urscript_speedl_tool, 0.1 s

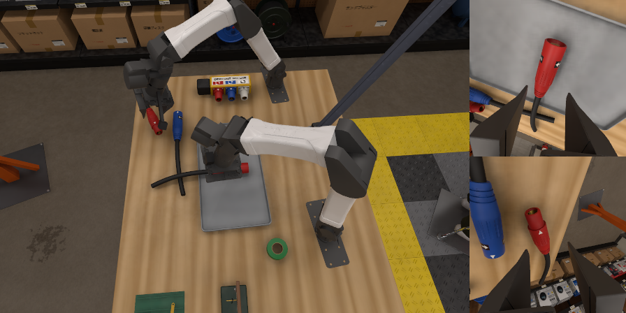R -267 769 586, -42 89 16, -84 -32 -43, 60. L -4 774 395, -22 96 15, 19 20 -96, 60. Camera 1700, 1 87 48, 100 -1 0

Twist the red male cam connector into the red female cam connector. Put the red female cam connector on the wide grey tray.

speedl(in_tool([0.005, -0.022, 0.089, 0.04, 0.03, 0.00]), a=5) # right
rq_move(95) # right
speedl(in_tool([0.060, 0.012, 0.085, 0.06, 0.03, 0.30]), a=5) # left
rq_move(91) # left
